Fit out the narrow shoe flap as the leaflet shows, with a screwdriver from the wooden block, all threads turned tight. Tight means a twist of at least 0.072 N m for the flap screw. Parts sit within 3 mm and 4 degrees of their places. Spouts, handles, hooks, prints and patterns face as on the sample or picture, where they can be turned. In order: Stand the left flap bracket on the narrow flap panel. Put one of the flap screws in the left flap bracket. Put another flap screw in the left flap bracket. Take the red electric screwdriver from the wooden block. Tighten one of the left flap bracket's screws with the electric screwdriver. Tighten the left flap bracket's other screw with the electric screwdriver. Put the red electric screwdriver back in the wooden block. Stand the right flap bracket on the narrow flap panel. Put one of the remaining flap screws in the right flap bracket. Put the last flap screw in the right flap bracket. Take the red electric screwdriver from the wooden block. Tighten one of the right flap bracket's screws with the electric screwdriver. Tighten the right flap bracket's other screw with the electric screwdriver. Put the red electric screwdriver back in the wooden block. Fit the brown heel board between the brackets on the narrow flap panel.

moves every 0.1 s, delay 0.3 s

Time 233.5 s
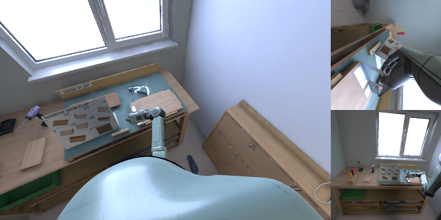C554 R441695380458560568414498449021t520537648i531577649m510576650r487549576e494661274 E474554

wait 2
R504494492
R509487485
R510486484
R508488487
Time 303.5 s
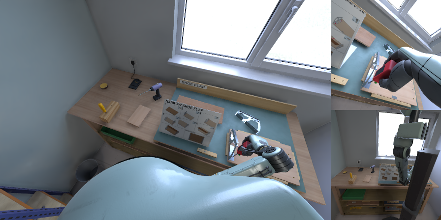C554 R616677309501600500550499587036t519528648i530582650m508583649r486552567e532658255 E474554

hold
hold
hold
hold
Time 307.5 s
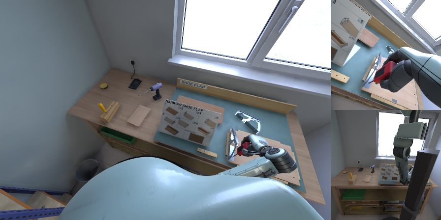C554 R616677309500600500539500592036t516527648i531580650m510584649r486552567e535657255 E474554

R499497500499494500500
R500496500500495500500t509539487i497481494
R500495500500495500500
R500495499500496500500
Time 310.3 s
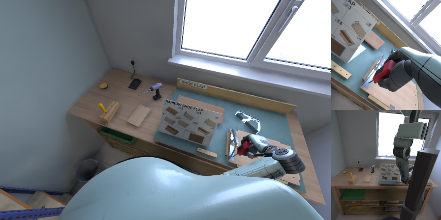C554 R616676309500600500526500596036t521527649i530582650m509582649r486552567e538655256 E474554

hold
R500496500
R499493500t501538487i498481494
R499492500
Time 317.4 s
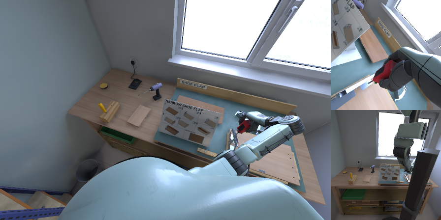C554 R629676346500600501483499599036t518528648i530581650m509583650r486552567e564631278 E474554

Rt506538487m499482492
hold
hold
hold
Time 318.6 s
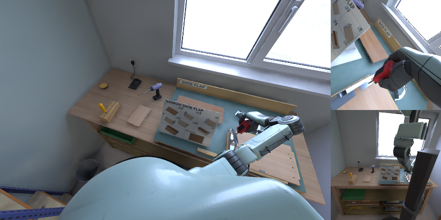C554 R629676346500600501483499599036t519527648i531581650m509583649r486552567e564631278 E474554

R499506499
hold
R499505500
hold
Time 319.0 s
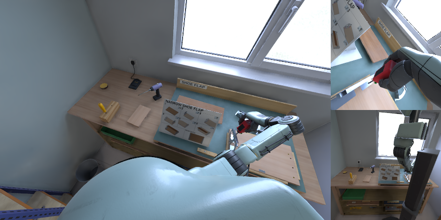C554 R629677346500600501483499599036t519527648i531581650m509583649r486552567e564631278 E474554

hold
hold
hold
hold
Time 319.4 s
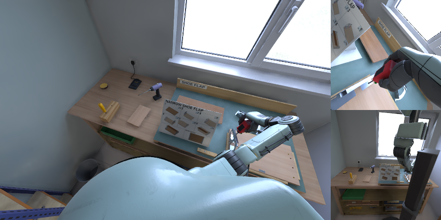C554 R629677346500600501483499599036t520527648i531581650m509583649r486552567e564631278 E474554

R500505500
hold
hold
R499505500
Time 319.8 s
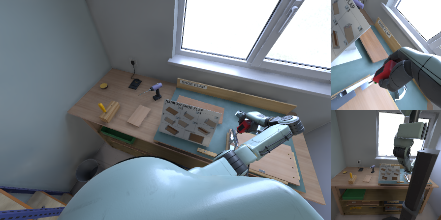C554 R629677346500600501483499599036t520527648i531581650m509583649r486552567e564631278 E474554

hold
hold
hold
hold
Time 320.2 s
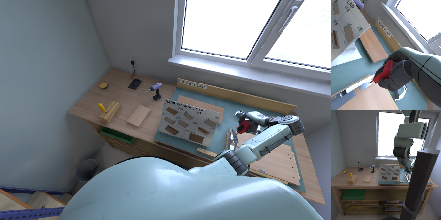C554 R629677346500600501483499599036t520527648i531581650m509583649r486552567e564631278 E474554

hold
hold
R499505499
hold
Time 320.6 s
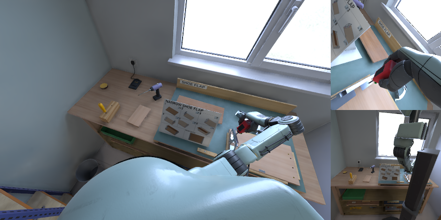C554 R629677346500600501483499599036t520527648i531581650m509583649r486552567e564631278 E474554

R499505500
hold
hold
hold
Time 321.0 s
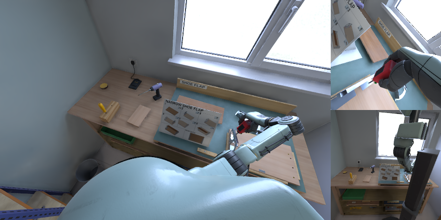C554 R629677346500600501483499599036t520527648i531581650m509583649r486552567e564631278 E474554

hold
hold
hold
R500505500
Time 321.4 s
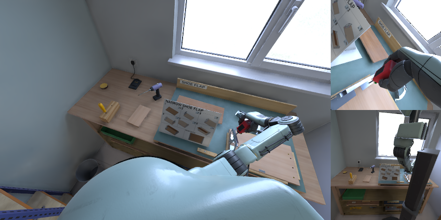C554 R629677346500600501483499599036t520527648i531581650m509583649r486552567e564631278 E474554

hold
hold
R499505500500500500500
hold
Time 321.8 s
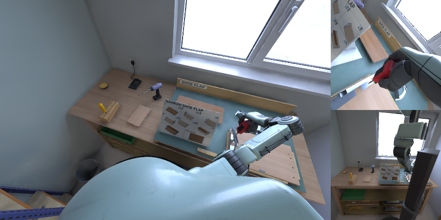C554 R629677346500600501483499599036t520527648i531581650m509583649r486552567e564631278 E474554

Rt507538487m498482493
hold
hold
hold
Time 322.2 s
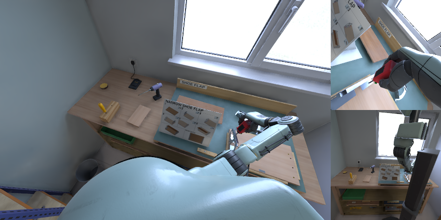C554 R629677346500600501483499598036t518528648i531581650m509583649r486552567e564631278 E474554

hold
Rt514538487i498484495
R501505500
hold
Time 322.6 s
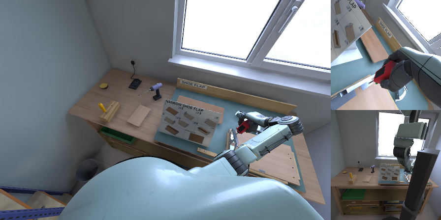C554 R629677346500600501481499598035t513528648i531580649m509585649r486552567e564630278 E474554

Rt516538487m498479492
hold
Rt517539487
hold
R500506500t518539486
hold
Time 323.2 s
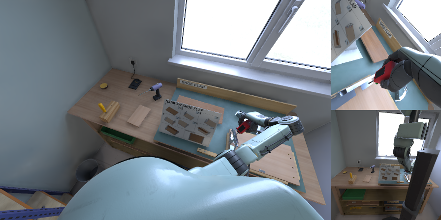C554 R629677346500600501481499598035t514528648i531580649m509585649r486552567e564630278 E474554

hold
R500504500500497500500t519539486i497484495
R500502500500493500500
R500501500500491500500
R499500500500491500500
R499499500500492500500
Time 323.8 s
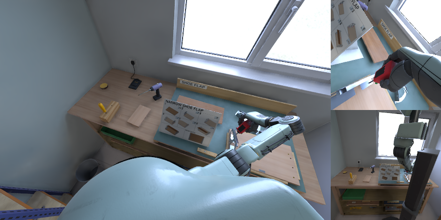C554 R629677346500600501474499597036t517528648i531581649m509584649r486552567e566628279 E474554

R499498500500493500500
R499497500500495500500t511539486i497481494m499482493
R499497500500495500500
R499496500500495500500t508539486
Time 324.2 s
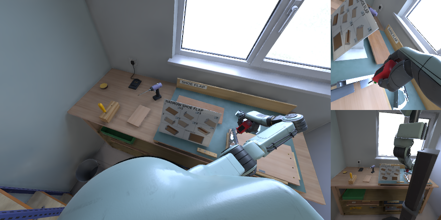C554 R629677346500600501460500591036t523527648i531582650m508582649r486552567e569622280 E474554

R499496500500496500500
R500495500500498500500t505538487m499484494
hold
hold
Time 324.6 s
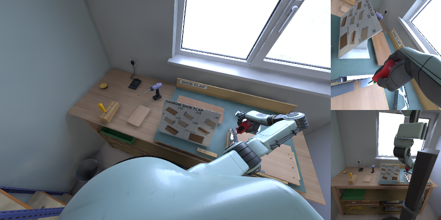C554 R628677346500600500452500588035t526527648i529582650m508581649r486552567e571618282 E474554

R499495499t503538487i499480494m499485494
hold
Rt502538487
hold
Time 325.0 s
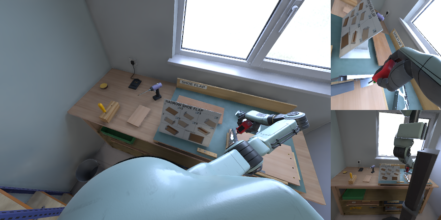C554 R628677346500600500451500587035t526527649i529583650m507581649r486552567e571618282 E474554

hold
R500496500500496500500t501538487m500485494
R499496500500493500500
R499497499500492500500t500538487
R499501499500494501500
R500499500500501500500
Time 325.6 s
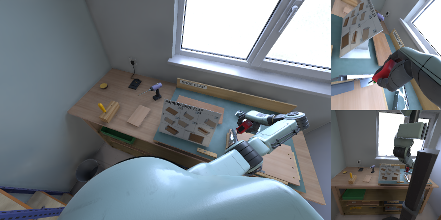C554 R629676346501600501448500585035t525527648i530583650m507581649r486552567e573615283 E474554

R499499499500508500500t499538487
R499499499500510500500
R499498499500509500500
R499499499500508500500
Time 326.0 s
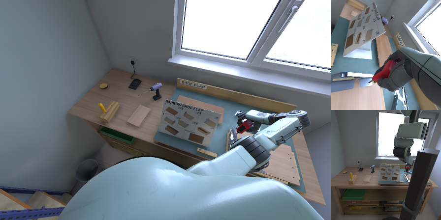C554 R629676346500600501445500584035t524528648i530582650m507581649r486552567e573616282 E474554

R500500499500508500500
R500499500500507500500
R499499500500505500500t500537487i499481494
R500498500500500500500
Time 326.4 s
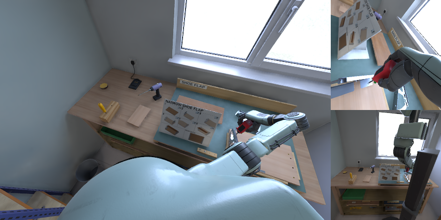C554 R629676346500600501458500591035t522528648i530582650m507582649r486552567e569622281 E474554

R500498500500495500500
R500498500500495500500
hold
R499498499
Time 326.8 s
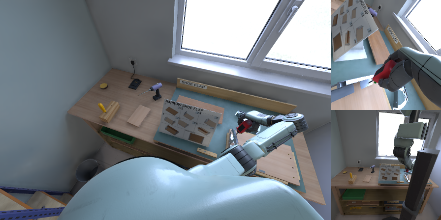C554 R629676346500600501461500592036t520528648i531582650m507583650r486552567e570622281 E474554

hold
Rm500482493
hold
hold
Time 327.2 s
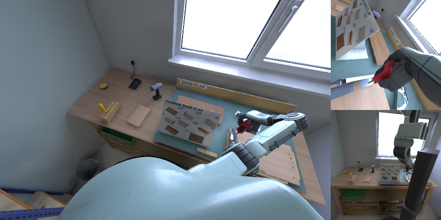C554 R629676346500600501458500591036t520528648i531582650m507583650r486552567e570621281 E474554

R500496500
R500493500
R499491500
R499492500
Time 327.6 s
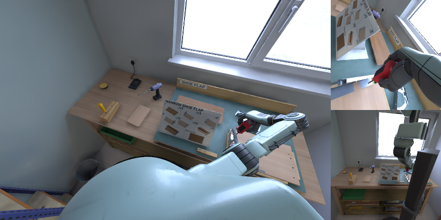C554 R629676346500600500458500591036t520528648i531582650m508583650r486552567e570621281 E474554

hold
R500498500
hold
hold
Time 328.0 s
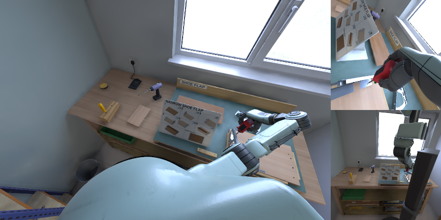C554 R629673346500600501458500591036t520528648i531582650m508583650r486552567e570621281 E474554

R499489499
R499480499
R500478500499499498500
R500480501498498496500
R499479506496497493500
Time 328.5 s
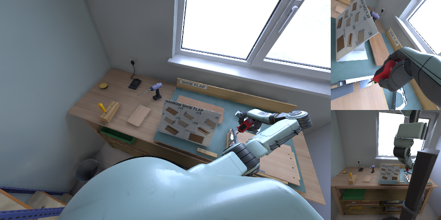C554 R629670346500600501458500591036t520528648i531582650m508583650r486552567e570621281 E474554

R498477512495496490500
R492478525497496492500
R484482537500496496500
R476490540502497500500
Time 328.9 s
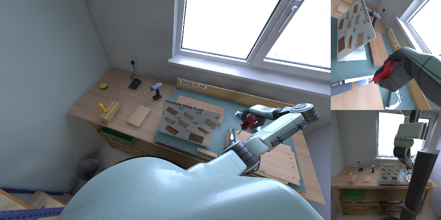C554 R629661348509600496455507589036t520528648i531582650m508583650r486552567e568620285 E474554

R470499537502497503500
R465505534501497504500
R463506531500497504500
R462508530500497505500
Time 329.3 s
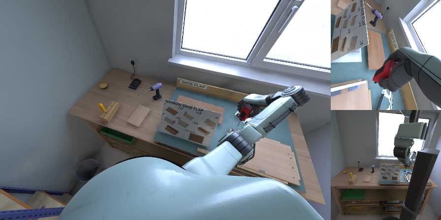C554 R621656363513599497451509586036t520528648i531582650m508583650r486552567e565617293 E474554

R461508530500497505500
R462508530501497504500
R463508529501498503500
R466508526501498503500
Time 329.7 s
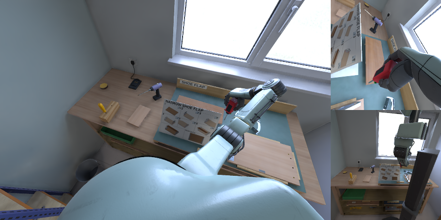C554 R605659377506600497446506584036t520528648i531582650m508583650r486552567e558618301 E474554

R471506522501498503500
R478503516501499503500
R485501510
R493500504
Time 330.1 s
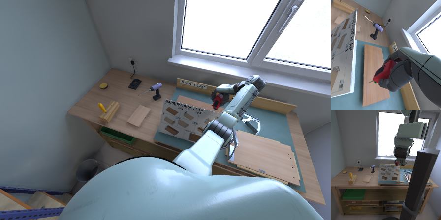C554 R589664390502600498443503582036t520528648i531582650m508583650r486552567e552618307 E474554

hold
R500499499501500500500
hold
hold
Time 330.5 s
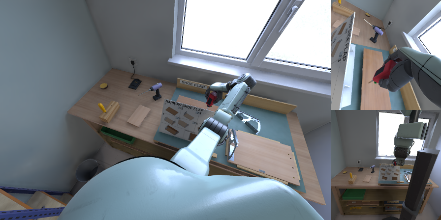C554 R583665394500600498442501582036t520528648i531582650m508583650r486552567e550619308 E474554

B508500500
B522500500
R499499502 B536500500
B543500499
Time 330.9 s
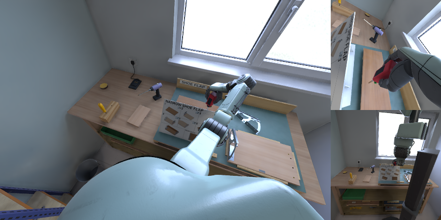C554 R583665394500600499442500582036t520528648i531582650m508583650r486552567e550619309 E474554

B542500499
B535500500
B523500500
hold
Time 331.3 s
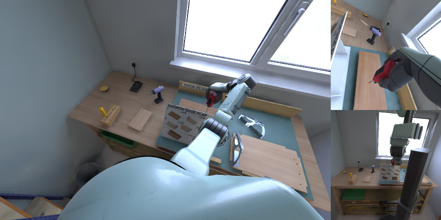C554 R584665394500600499442500582036t520528648i531582650m508583650r486552567e550619309 E474554

hold
hold
hold
hold
